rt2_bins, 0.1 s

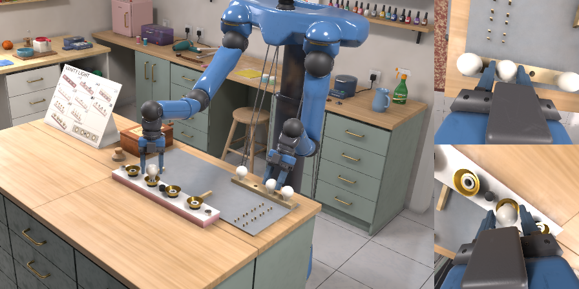R 728 -58 95, 14 15 -98, 70 -71 -1, 54. L 446 288 62, 48 0 -88, 0 -100 0, 47. Base. Camera 1858 1199 999, -69 -58 -43, -66 75 4

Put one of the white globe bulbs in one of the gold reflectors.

0 128 128 128 128 128 128 106 128 128 128 128 128 128 156 128 128 128
